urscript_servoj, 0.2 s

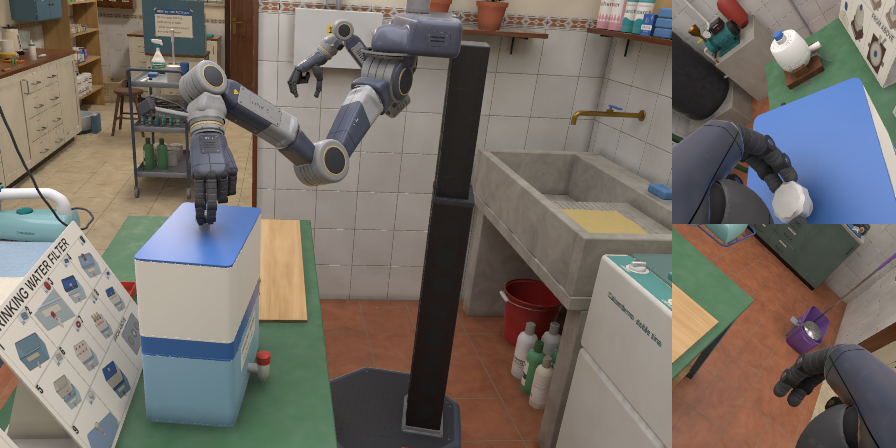R joints 82 59 -48 118 76 -101 -3, 387 -335 400, 0 0 -100, 94 33 0, 53, tips 15 13 124, 24 81 126, 7 81 125, -10 40 66, -21 39 59. L joints 65 63 -25 63 -12 -108 62, 348 704 353, 0 0 -100, 46 -89 0, 27, tips 16 -26 124, 23 -69 125, 6 -69 125, -10 -41 63, -21 -39 57. Torso joints 745. Base. Camera -23 1652 740, 13 -92 -37, -98 -16 6
servoj([1.4389, 1.0306, -0.8391, 2.0574, 1.3222, -1.7643, -0.0448]) # right
rq_move(114) # right
set_thumb([0.015, 0.013, 0.124]) # right
set_index([0.024, 0.081, 0.126]) # right
set_middle([0.007, 0.081, 0.125]) # right
set_ring([-0.010, 0.040, 0.066]) # right
set_little([-0.021, 0.039, 0.059]) # right
servoj([1.1260, 1.0968, -0.4300, 1.0998, -0.2138, -1.8813, 1.0870]) # left
rq_move(182) # left
set_thumb([0.016, -0.026, 0.124]) # left
set_index([0.023, -0.069, 0.125]) # left
set_middle([0.006, -0.069, 0.125]) # left
set_ring([-0.010, -0.041, 0.063]) # left
set_little([-0.021, -0.039, 0.057]) # left
set_torso([0.745])
set_base([0.000, 0.000, 0.0000])

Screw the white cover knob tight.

servoj([1.4402, 1.0282, -0.8411, 2.0583, 1.3202, -1.7632, -0.0464]) # right
rq_move(115) # right
set_index([0.025, 0.081, 0.126]) # right
set_little([-0.021, 0.040, 0.059]) # right
servoj([1.2451, 1.0075, -0.4344, 1.2904, -0.0203, -1.7279, 0.6734]) # left
rq_move(222) # left
set_thumb([0.016, -0.041, 0.120]) # left
set_index([0.022, -0.061, 0.123]) # left
set_middle([0.005, -0.061, 0.122]) # left
set_ring([-0.010, -0.041, 0.060]) # left
set_little([-0.020, -0.039, 0.055]) # left
